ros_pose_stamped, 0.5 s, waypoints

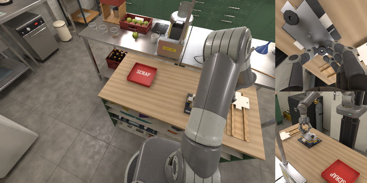R 537 -235 965, 0 0 -100, 64 -76 0, 28, tips 0 -24 176, 30 19 177, 0 27 178, -30 19 177. Base. Camera 8 176 1730, 53 14 -83, 26 -97 0
pose: {position: {x: 0.5367, y: -0.2355, z: 0.9647}, orientation: {x: -0.939, y: -0.343, z: 0.000, w: 0.001}}
gripper: {position: 0.0277}
thumb: {thumb_x: 0.0000, thumb_y: -0.0238, thumb_z: 0.1755}
index: {index_x: 0.0303, index_y: 0.0188, index_z: 0.1768}
middle: {middle_x: 0.0000, middle_y: 0.0273, middle_z: 0.1784}
ring: {ring_x: -0.0303, ring_y: 0.0187, ring_z: 0.1769}
base: {forward: 0.0000, left: 0.0000, turn_left: 0.000}

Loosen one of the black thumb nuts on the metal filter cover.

pose: {position: {x: 0.5359, y: -0.2384, z: 0.9647}, orientation: {x: -0.623, y: -0.782, z: 0.000, w: 0.001}}
gripper: {position: 0.0123}
thumb: {thumb_x: 0.0000, thumb_y: -0.0135, thumb_z: 0.1725}
index: {index_x: 0.0303, index_y: 0.0167, index_z: 0.1758}
middle: {middle_x: 0.0000, middle_y: 0.0173, middle_z: 0.1754}
ring: {ring_x: -0.0303, ring_y: 0.0167, ring_z: 0.1759}
base: {forward: 0.0001, left: 0.0000, turn_left: 0.000}
